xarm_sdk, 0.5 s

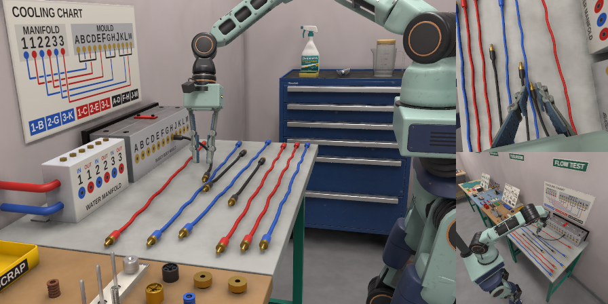R 569 38 73, -4 27 -96, 99 12 0, 23. Base. Camera 185 1081 398, 28 -92 -28, -96 -28 -3
arm.set_servo_cartesian([569.2, 38.5, 73.1, -179.9, -16.1, 96.9])
arm.set_gripper_position(141)
base.move(0.0, 0.0, 0.0)

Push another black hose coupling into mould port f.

arm.set_servo_cartesian([567.6, 21.6, 38.2, -179.7, -19.9, 96.9])
base.move(0.1, 0.0, 0.0)
